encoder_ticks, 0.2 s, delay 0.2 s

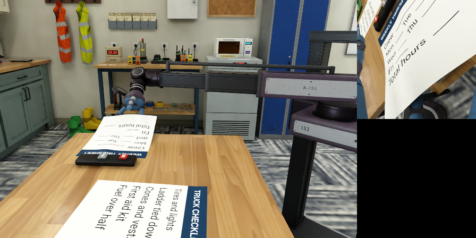R joints 57 182 176 56 -99 77, 628 -533 934, 61 57 -56, -32 -47 -82, 105, tips 0 -86 146, 82 46 141, -1 1 142. Torso joints 592. Camera 1148 289 1260, -65 -69 -31, -73 68 1
2701,182,176,2680,926,2923,105,0,-86,146,82,46,141,-1,1,142,592

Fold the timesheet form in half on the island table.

2701,182,176,2680,925,2924,101,0,-75,151,82,46,141,-1,0,142,591
